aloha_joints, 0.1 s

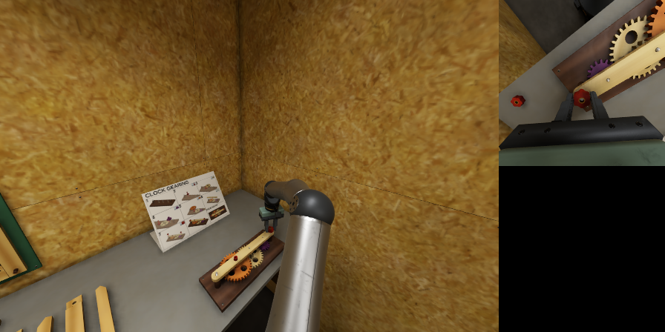R joints 76 41 36 82 -25 65 -6, 392 -473 91, 0 0 -100, 50 87 0, 32. Torso joints 498. Base. Camera -3 83 671, 66 -67 -34, -72 -70 0
[1.329, 0.711, 0.625, 1.439, -0.436, 1.127, -0.110, 0.29, 0.498, 0.000, 0.000, 0.000]

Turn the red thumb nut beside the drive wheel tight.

[1.257, 0.681, 0.506, 1.439, -0.349, 1.107, 0.347, 0.24, 0.498, 0.000, 0.000, 0.000]
